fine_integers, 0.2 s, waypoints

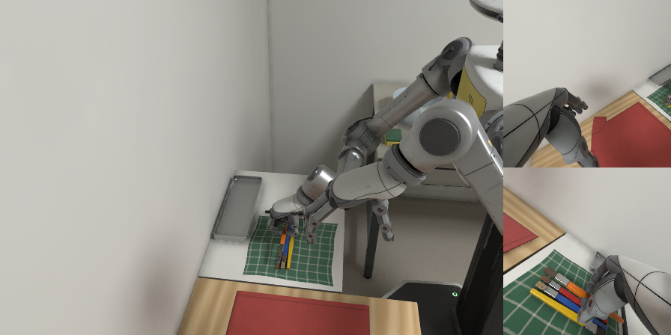R 592 97 831, -1 0 -100, 100 -7 -1, 0, tips 18 39 122, 19 64 123, 7 48 70, -11 45 62. L 444 539 1288, 0 0 -100, -100 0 0, 104, tips 9 10 133, 25 -112 135, 7 -113 135, -11 -113 131. Base. Camera 505 1108 1828, 14 -80 -59, -99 -13 -5
59170,9719,83142,-22919,-21425,60,41,1780,3905,12186,1889,6357,12312,683,4777,7008,-1059,4531,6158,44392,53876,128766,22199,-22207,-21,10370,877,990,13309,2490,-11246,13485,651,-11255,13531,-1137,-11322,13130,0,0,0

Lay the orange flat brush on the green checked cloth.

59077,9828,81238,-22967,-21470,-9,0,1781,4324,12014,1963,5909,12125,684,4780,7001,-1057,4534,6151,44395,54005,128707,22206,-22205,-2,10370,877,988,13310,2490,-11247,13484,651,-11254,13532,-1137,-11322,13130,3,8,2
